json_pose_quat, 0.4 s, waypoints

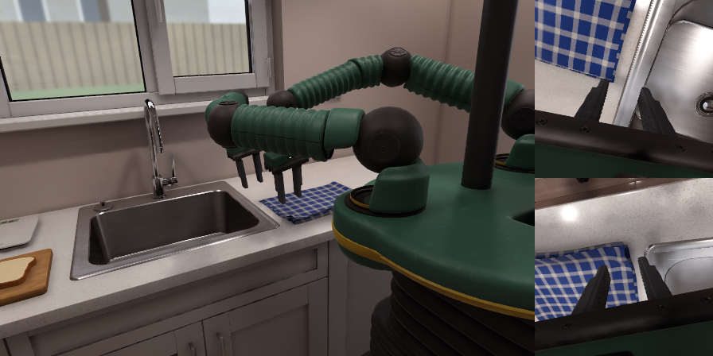R 438 178 1003, 18 -15 -97, -5 98 -17, 42. L 627 211 999, 8 -16 -98, -5 98 -17, 44. Base. Camera -345 606 1339, 87 -40 -30, -43 -90 -5
{"right": {"position": [0.438, 0.178, 1.003], "rotation": [0.087, -0.033, 0.992, -0.081], "gripper": 0.042}, "left": {"position": [0.627, 0.211, 0.999], "rotation": [0.037, -0.029, 0.995, -0.084], "gripper": 0.044}, "base": [0.000, 0.000, 0.000]}

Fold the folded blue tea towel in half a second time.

{"right": {"position": [0.411, 0.106, 1.046], "rotation": [0.062, -0.011, 0.998, -0.024], "gripper": 0.061}, "left": {"position": [0.584, 0.221, 1.042], "rotation": [0.041, -0.010, 0.999, -0.024], "gripper": 0.061}}
